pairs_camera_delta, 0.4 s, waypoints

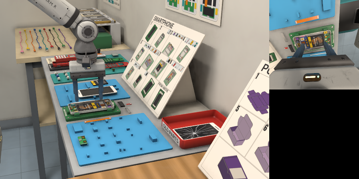R -152 23 1132, 0 93 36, -98 8 -20, 68. Base. Camera 492, 0 -93 -37

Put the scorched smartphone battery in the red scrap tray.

position x=-9 y=+15 z=+1 rotation rx=+0.4 ry=-5.7 rz=-2.0
